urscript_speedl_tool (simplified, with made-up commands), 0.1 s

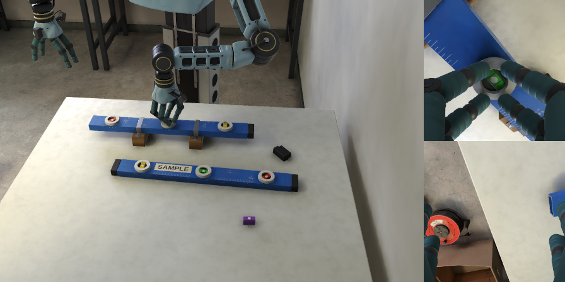R -516 692 1276, 0 100 0, 93 0 -36, 112, tips 19 -66 131, 19 66 131, -19 66 131, -19 -66 131. L -146 844 1148, 0 100 0, -71 0 -71, 9, tips 19 13 130, 19 -12 130, -19 -12 130, -19 12 130. Base. Camera 929, 0 63 77, 100 0 0

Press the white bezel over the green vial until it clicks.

right: speedl(in_tool([0.004, 0.000, -0.002, 0.00, 0.00, 0.00]), a=5)
right: rq_move(0)
right: set_thumb([0.000, 0.000, 0.000])
right: set_index([0.000, 0.000, 0.000])
right: set_middle([0.000, 0.000, 0.000])
right: set_ring([0.000, 0.000, 0.000])
left: speedl(in_tool([-0.002, 0.000, 0.021, 0.00, 0.00, 0.00]), a=5)
left: rq_move(224)
left: set_thumb([0.000, 0.000, 0.000])
left: set_index([0.000, 0.000, 0.000])
left: set_middle([0.000, 0.000, 0.000])
left: set_ring([0.000, 0.000, 0.000])
set_base([0.000, 0.000, 0.00])
